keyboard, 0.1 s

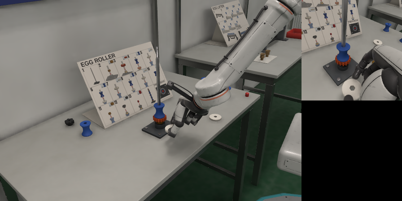R 48 552 869, -47 88 7, 19 3 98, 27, tips 23 32 156, 24 97 156, 9 63 90, -14 60 80, -31 59 73. Base. Camera 617, -2 44 90, 100 5 0

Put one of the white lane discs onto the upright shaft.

> d1 r23 w8 x15 middle 0 1 -1 ring 0 1 -1
